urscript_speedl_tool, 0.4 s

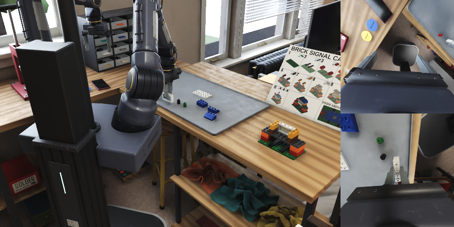R -28 638 1369, 0 100 0, -74 0 -67, 14. L -361 431 1465, 0 100 0, 96 0 -29, 110. Base. Camera 700, -1 48 88, 100 3 0

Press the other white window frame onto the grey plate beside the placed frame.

speedl(in_tool([0.201, -0.021, -0.091, 0.00, 0.00, 0.01]), a=5) # right
rq_move(254) # right
speedl(in_tool([0.000, 0.001, 0.000, 0.00, 0.00, 0.00]), a=5) # left
rq_move(0) # left
set_base([0.000, 0.000, 0.000])
